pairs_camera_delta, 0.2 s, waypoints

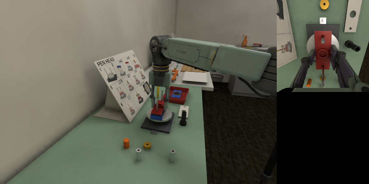R 91 53 659, 2 92 38, 94 11 -32, 41. Camera 1186, -2 -92 -38

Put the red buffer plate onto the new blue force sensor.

position x=+0 y=+6 z=+2 rotation rx=+0.2 ry=+0.0 rz=-0.1 grip=+13
